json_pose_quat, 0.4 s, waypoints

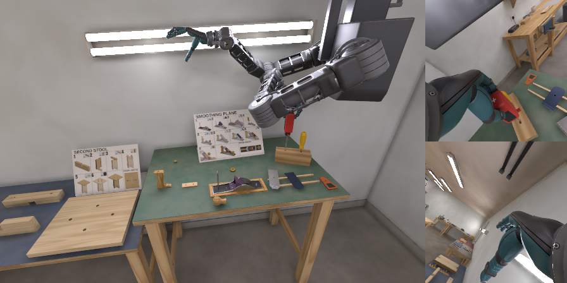R 720 126 648, 75 34 -57, 52 24 82, 96, tips 15 -12 123, 21 106 124, 4 106 125, -13 107 122. L 200 -60 289, -1 5 -100, 100 5 -1, 36, tips 16 -20 124, 23 -71 125, 5 -71 125, -10 -43 56. Base. Camera 285 990 680, 29 -83 -47, -95 -30 -5
{"right": {"position": [0.720, 0.126, 0.648], "rotation": [0.250, 0.477, 0.747, 0.390], "gripper": 0.096, "thumb": [0.015, -0.012, 0.123], "index": [0.021, 0.106, 0.124], "middle": [0.004, 0.106, 0.125], "ring": [-0.013, 0.107, 0.122]}, "left": {"position": [0.200, -0.060, 0.289], "rotation": [0.023, -0.688, -0.725, -0.016], "gripper": 0.036, "thumb": [0.016, -0.020, 0.124], "index": [0.023, -0.071, 0.125], "middle": [0.005, -0.071, 0.125], "ring": [-0.010, -0.043, 0.056]}, "base": [0.000, 0.000, 0.000]}

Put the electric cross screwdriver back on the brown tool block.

{"right": {"position": [0.720, 0.127, 0.648], "rotation": [0.250, 0.477, 0.747, 0.391]}, "left": {"position": [0.198, -0.062, 0.287], "rotation": [0.024, -0.691, -0.722, -0.016], "gripper": 0.020, "thumb": [0.019, -0.060, 0.109], "index": [0.021, -0.050, 0.118], "middle": [0.006, -0.052, 0.118]}}
